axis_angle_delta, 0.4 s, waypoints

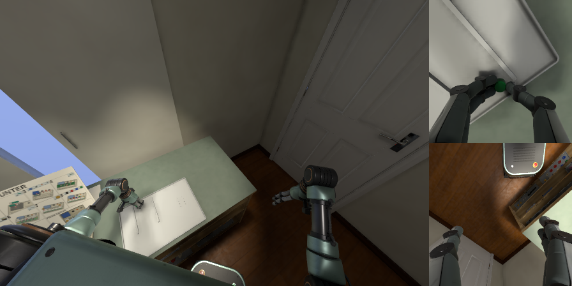R 452 -259 1014, 0 0 -100, 0 100 0, 126, tips 0 -75 146, 12 74 147, -12 74 147. L 340 544 801, 0 0 -100, -2 100 0, 15, tips 0 18 146, 12 -14 147, -12 -15 147. Base. Head 14 46. Camera 131 20 1664, 68 16 -72, 23 -97 0

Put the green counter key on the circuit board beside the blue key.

right position: 0.0 0.0 0.0
left position: 0.0 0.1 1.5; rotation: 0.55 0.46 0.69 0.2; gripper: 0.0; thumb: 0.0 -2.1 -0.9; index: 0.0 1.4 -0.6; middle: 0.0 1.7 -0.6
base: 0.0 0.0 0.0
